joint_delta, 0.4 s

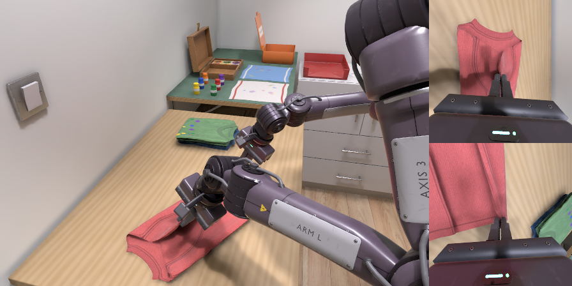R joints 22 13 -57 87 -19 -70 -17, 487 32 39, 43 6 -90, 90 4 43, 3. L joints -34 18 10 121 -14 -56 115, 391 339 70, 52 15 -84, 85 3 53, 3. Torso joints 830. Base. Camera -60 641 595, 64 -58 -51, -67 -74 -1

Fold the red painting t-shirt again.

R517529440510552527514497 L460517469488578555473499
